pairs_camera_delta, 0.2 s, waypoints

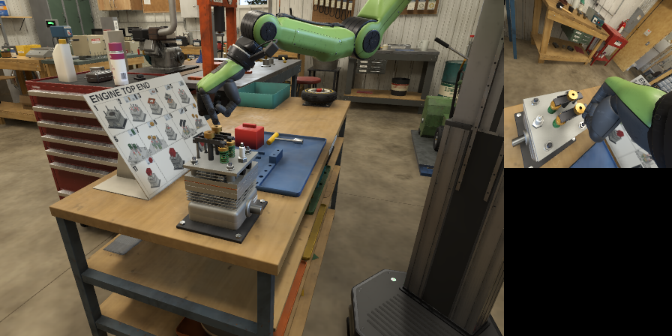R -78 -99 710, 1 91 41, -96 12 -25, 0, tips 21 44 80, 18 47 124, 6 43 75, -10 40 66. Base. Camera 1240, -1 -91 -42

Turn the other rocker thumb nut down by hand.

position x=+5 y=+2 z=-7 rotation rx=+0.0 ry=-1.1 rz=-0.5 thumb thumb_x=+0 thumb_y=+0 thumb_z=+1 index index_x=+0 index_y=+0 index_z=+0 middle middle_x=+0 middle_y=+0 middle_z=+0 ring ring_x=+0 ring_y=+0 ring_z=+0 | base forward=+0 left=+0 turn_left=-0.1
